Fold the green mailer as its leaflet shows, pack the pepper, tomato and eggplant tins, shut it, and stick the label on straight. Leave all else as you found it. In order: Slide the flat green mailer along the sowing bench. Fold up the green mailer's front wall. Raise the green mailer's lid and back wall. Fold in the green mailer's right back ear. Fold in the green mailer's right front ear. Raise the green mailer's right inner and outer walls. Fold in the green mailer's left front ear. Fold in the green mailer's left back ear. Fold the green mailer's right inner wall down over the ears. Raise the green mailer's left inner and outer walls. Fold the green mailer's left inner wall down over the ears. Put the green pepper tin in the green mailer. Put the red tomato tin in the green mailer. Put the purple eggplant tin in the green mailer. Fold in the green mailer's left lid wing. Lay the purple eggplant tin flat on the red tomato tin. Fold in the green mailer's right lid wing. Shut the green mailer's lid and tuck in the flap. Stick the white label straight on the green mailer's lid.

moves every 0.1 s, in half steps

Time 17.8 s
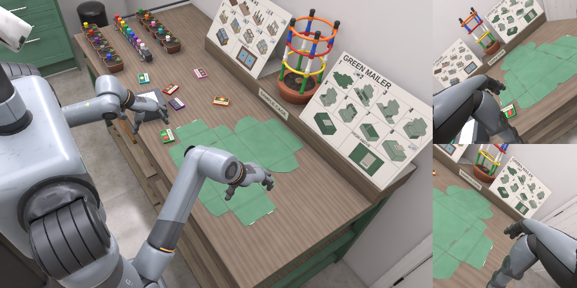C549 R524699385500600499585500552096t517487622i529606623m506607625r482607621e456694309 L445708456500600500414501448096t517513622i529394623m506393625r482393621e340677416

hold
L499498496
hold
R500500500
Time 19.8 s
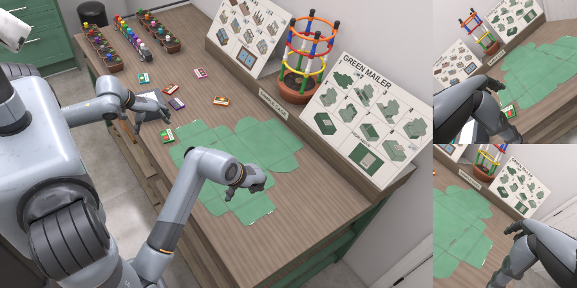C549 R524698383500600500586500552071t517487622i529605624m506544575r487540567e456694309 L445708455500600501414501449096t518507624i529392622m506380621r481381616e340677416

Lm500487494r499488493
Lm500487494r499488492
Li501494497m500488493r499489492
Lm500490494r499489491
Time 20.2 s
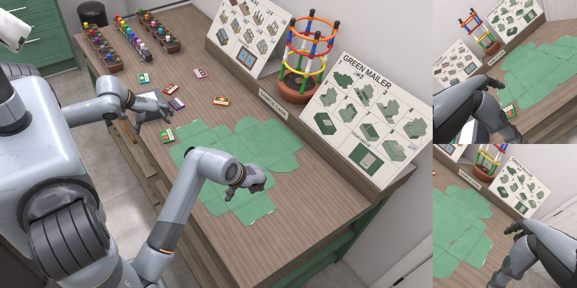C549 R524698383500600500586500552071t517487622i529605624m506544575r487540567e456694309 L445708455500600501414501449096t518506624i530388621m506364613r479365607e340677416

Li501494497m500492495r499490490
Li501494497m500494497r499492492
Lm500495497
Li501495497m500496497
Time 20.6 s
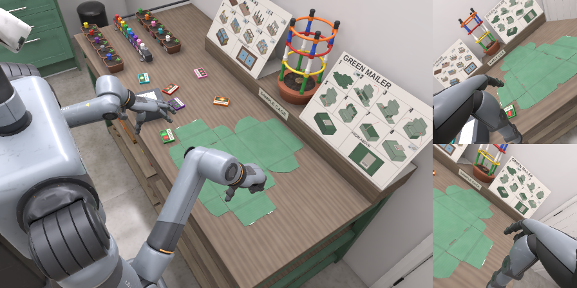C549 R524698383500600500586500552071t517487622i529605624m506544575r487540567e456694309 L445708455500600501414501449096t518506624i530383618m506356608r478356597e341677416

Li501495497m500496497
Ri500499501 Li501495497m500496498
R524500509499500503500t500506502i499489502e536494500 L523494513499508498500m500497498
R561498524497498505500t500511502i498484500e590478499 L559484537500522494500i501495497m500496497
